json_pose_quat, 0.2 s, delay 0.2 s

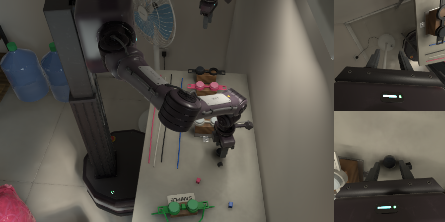R 433 -343 30, 0 0 -100, 5 -100 0, 50. L 502 291 195, 0 0 -100, -55 -83 0, 47. Base. Camera 134 -992 1057, 8 65 -76, 99 -13 -1
{"right": {"position": [0.433, -0.343, 0.030], "rotation": [0.002, 1.000, 0.025, 0.001], "gripper": 0.050}, "left": {"position": [0.502, 0.291, 0.195], "rotation": [0.002, 0.957, -0.290, 0.000], "gripper": 0.047}, "base": [0.000, 0.000, 0.000]}

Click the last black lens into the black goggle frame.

{"right": {"position": [0.433, -0.343, 0.027]}}
